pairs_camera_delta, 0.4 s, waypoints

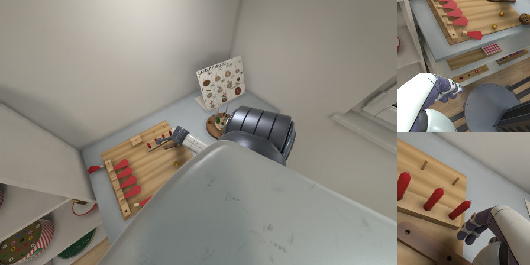R -134 49 830, 1 58 82, -32 -77 55, 44, tips 15 18 124, 23 76 125, 7 77 125, -10 41 66, -21 39 59. L -262 542 249, 68 42 61, 41 47 -78, 96, tips 15 12 123, 21 -106 124, 4 -106 125, -13 -107 122, -28 -104 102. Base. Head -58 55. Camera 1521, 0 -58 -82

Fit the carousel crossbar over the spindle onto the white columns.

R: position x=+0 y=+18 z=+26 rotation rx=-0.1 ry=+0.0 rz=+0.5 grip=+1 thumb thumb_x=+0 thumb_y=+0 thumb_z=+0 index index_x=+0 index_y=+0 index_z=+0 middle middle_x=+0 middle_y=+0 middle_z=+0 ring ring_x=+0 ring_y=+0 ring_z=+0 little little_x=+0 little_y=+0 little_z=+0 | L: position x=+0 y=+0 z=+1 | base forward=+0 left=-1 turn_left=+0.0 | head pan=+0.1 tilt=+0.0
